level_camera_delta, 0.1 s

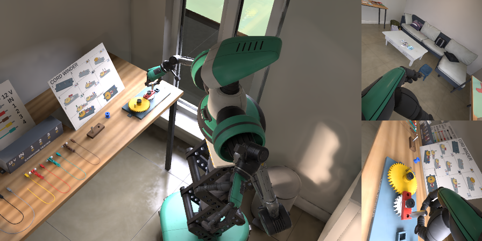R -48 1532 1743, -17 96 24, -91 -6 -41, 2, tips 17 34 106, 19 57 108, 6 45 63, -10 43 56, -22 42 51. L 159 1044 657, -84 53 -14, -26 -15 95, 96, tips 15 12 123, 21 -106 124, 4 -106 125, -13 -107 122, -28 -104 102. Base. Camera 1613, 6 72 69, 100 -8 0

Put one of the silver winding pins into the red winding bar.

R500507500500500500498t501508496i501491495m500500500r500499500l501500500 L500500500 B500500500
